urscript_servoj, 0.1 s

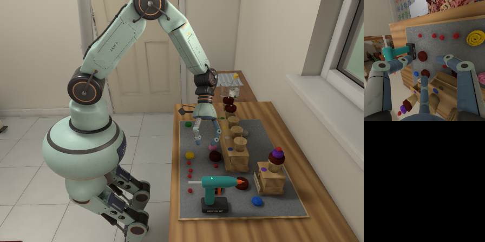R joints -6 29 115 -52 53 -7, 396 -109 894, -9 -63 -77, 55 62 -57, 56, tips 0 -36 146, 31 18 146, -31 18 146. Torso joints 259. Base. Camera 305 -843 1487, 1 83 -56, 100 -3 -3
servoj([-0.1081, 0.5051, 2.0028, -0.9027, 0.9280, -0.1253])
rq_move(155)
set_thumb([0.000, -0.036, 0.146])
set_index([0.031, 0.018, 0.146])
set_middle([-0.031, 0.018, 0.146])
set_torso([0.259])
set_base([0.000, 0.000, 0.0000])

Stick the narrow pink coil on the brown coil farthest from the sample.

servoj([-0.0831, 0.4046, 2.0357, -0.6721, 0.7335, -0.1225])
rq_move(168)
set_thumb([0.000, -0.032, 0.146])
set_index([0.029, 0.016, 0.146])
set_middle([-0.027, 0.016, 0.146])
